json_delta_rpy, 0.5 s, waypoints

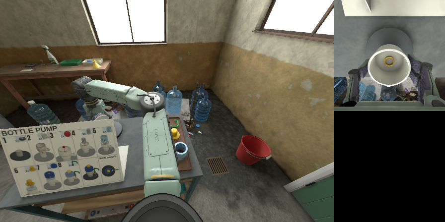R 750 331 98, 0 -1 -100, -4 100 -1, 87. Base. Camera 241 -8 589, 76 -7 -65, -10 -100 0

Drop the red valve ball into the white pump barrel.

{"arm": {"position": {"x": 0.1, "y": 1.2, "z": 5.1}, "rotation": {"roll": 0.5, "pitch": 0.0, "yaw": 0.0}, "grip": 0.80}, "base": {"forward": 0.0, "left": -0.1, "turn_left": 0.0}}
